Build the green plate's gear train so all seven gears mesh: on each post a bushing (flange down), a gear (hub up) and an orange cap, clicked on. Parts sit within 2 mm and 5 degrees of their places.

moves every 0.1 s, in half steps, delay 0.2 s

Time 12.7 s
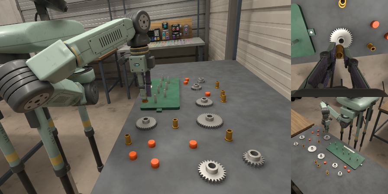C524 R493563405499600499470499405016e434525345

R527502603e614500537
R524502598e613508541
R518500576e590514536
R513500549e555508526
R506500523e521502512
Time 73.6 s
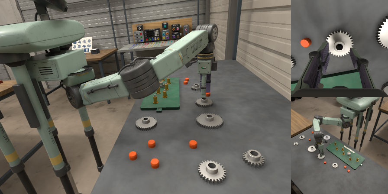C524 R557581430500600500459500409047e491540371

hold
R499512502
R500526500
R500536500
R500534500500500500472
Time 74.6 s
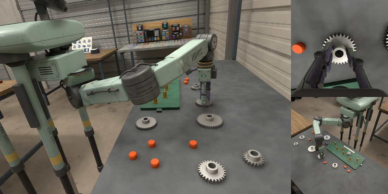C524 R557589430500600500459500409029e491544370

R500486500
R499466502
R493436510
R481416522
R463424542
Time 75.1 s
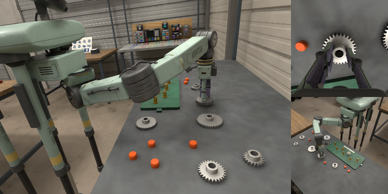C524 R557583431500600500459500409028e491540371

R447446562499502498500
R437474576499504496500
R432490578500504494500
R432498578500502494500
R432498578502504494500
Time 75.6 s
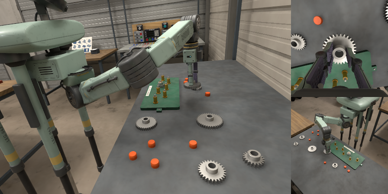C524 R542571447504600499457501410028e491532375

R432498578501504496500
R432498578501504496500
R435500575501502496500e521494541
R441504568501502496500e529510544
R459510551e523510536
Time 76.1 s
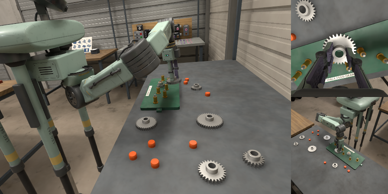C524 R524571469509600499455503411028e494527384

R475516530
R488518511
R497518503
R500516500
R500512500500498500500
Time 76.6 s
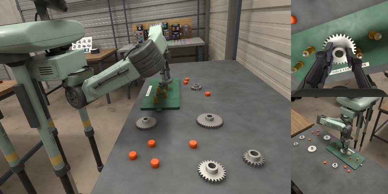C524 R518576476510600499454504411028e498530389

R502506499498486499500
R502502499496472499500
R504502499496466501500
R504502499498466501500
R504504501499466504500
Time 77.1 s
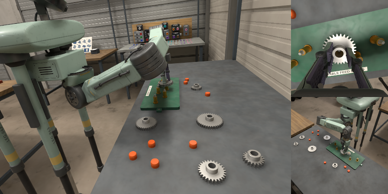C524 R518578476510599499470502405028e499532389

R504506501499468504500
R504512499498482506500e504508501
R504516499500494506500e498498499
R502512501501500504500e498496499
R502504501
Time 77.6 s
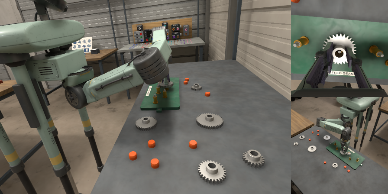C524 R519580476504600499491500400028e500535389

hold
hold
R502506501499500502500
R500512500501500504500
R500514500501500504500
R500514500501500504500
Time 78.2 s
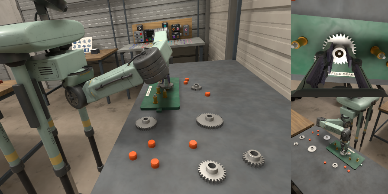C524 R519582476502600500491500400028e500536389

R500510500
R500508500
R500506500
hold
hold
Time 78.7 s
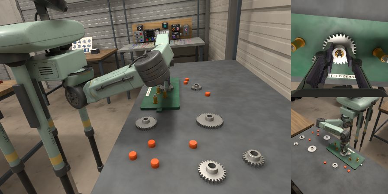C524 R519585476500600500491500400028e501538389

R500502500500500500510
hold
hold
hold
hold
hold
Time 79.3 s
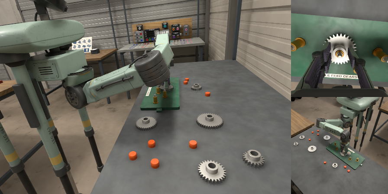C524 R519585476500600500491500400038e501538389

R501494498500500500509
R501476498
R504458485
R512450460
R524460430500502500500
R530480409
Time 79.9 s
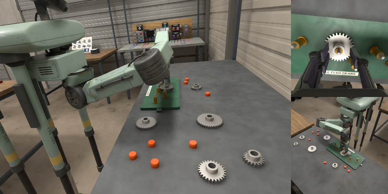C524 R519578474500600500492500400047e499535386

R533496397500504500500
R535502393500506500500
R536500396498506501500e449496438
R536500394498508501500e441480444
R536500394498508499500e446490449
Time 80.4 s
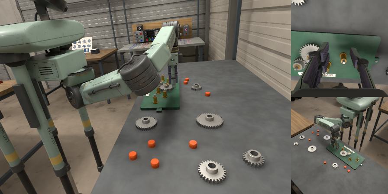C524 R528575448500600501488501401047e488537368

R535500391498508499500
R534500395500508500500
R536500394500510500500
R536500396498508499500e462494473
R536500396498508499500e460478480
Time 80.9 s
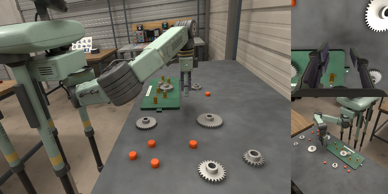C524 R537574419500600501480501402047e475539356

R534500395498510499500e469484485
R537500392498510499500
R536500396499508498500
R536500394499508498500
R533500397498508499500
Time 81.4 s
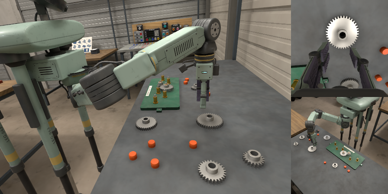C524 R547574390499600500472500404047e468537352

R536500394498508499500
R536500396498508499500
R536502394498506499500
R535508398498506499500
R534520404
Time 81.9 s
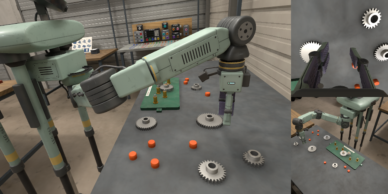C524 R556574361499600500465500406047e471539353

R528528425499504498500
R520534452
R510526478
hold
R502502501
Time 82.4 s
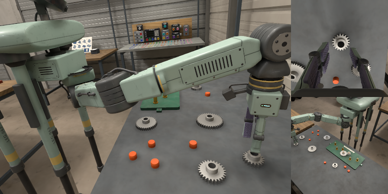C524 R563581340500600501462501408047e477543356

hold
hold
R501514502
R499528502
R500536500
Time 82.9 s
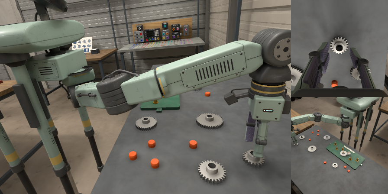C524 R563582340500600500462500407047e477543355

R500534500500500500471
R499524502
R500514500
hold
hold
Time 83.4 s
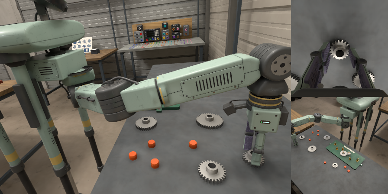C524 R563589341500600500462500408036e475547353

hold
R500486500
R499464502
R496434515
R487416532499498502500
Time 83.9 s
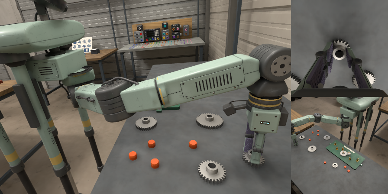C524 R563588340500600500462500407028e476545354

R475426557
R464452581
R457480592501500502500
R455494599503498505500
R454500601
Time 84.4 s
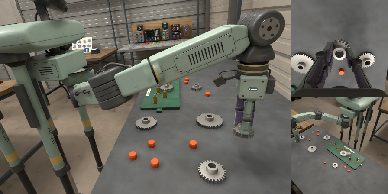C524 R557571355500600499463499407028e470537353

R454500603501498504500
R454500601
R457500600
R455500599503498505500
R454500603
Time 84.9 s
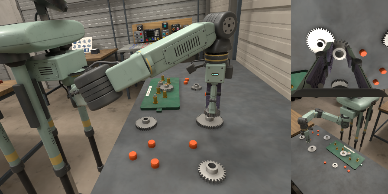C524 R545571382497600499464498407028e466535351

R453500605501498504500
R454500603
R456498602501498502500e519480522
R456498602503498505500e523478527
R454500601
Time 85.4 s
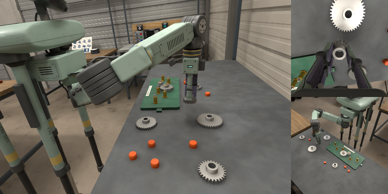C524 R533571410495600499466497406028e469531355

R453500605501498502500
R457498600501498502500
R456498602
R456500604501500502500e553504548
R454500601501498502500e556508553
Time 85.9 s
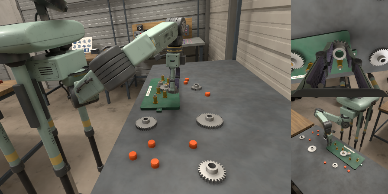C524 R521571437492600499468496405028e478526365

R457502600501498502500
R460504590e546500559
R471510565e544522542
R485518537e529524523
R493522517
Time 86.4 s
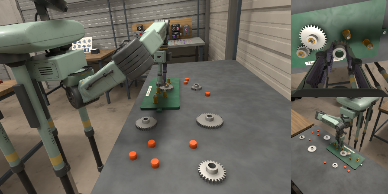C524 R509572463491600499469496405028e491528379

R496520505
R500518500
R502514499500498500500
R500508500502486501500
R498504499504472501500
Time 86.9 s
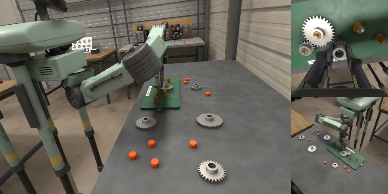C524 R508577467490600499469496405028e493531380

R496504499504466501500
R496504499504466501500
R496506499503464497500e499502498
R496508501504468495500
R496512501502480494500
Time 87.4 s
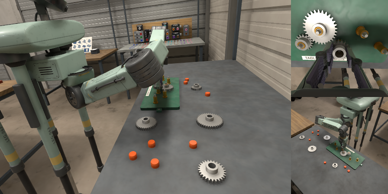C524 R507578466490600500494499400028e495534380

R498518499502492494500
R498520499
R500520500500500500500
hold
hold
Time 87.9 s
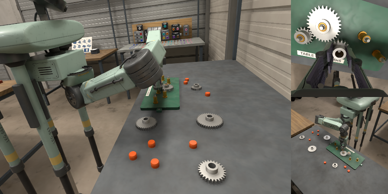C524 R507579466497600500507501400028e494535379

R499500504499500498500
R501488504500500492500
R499490504
R498494501
R499496498
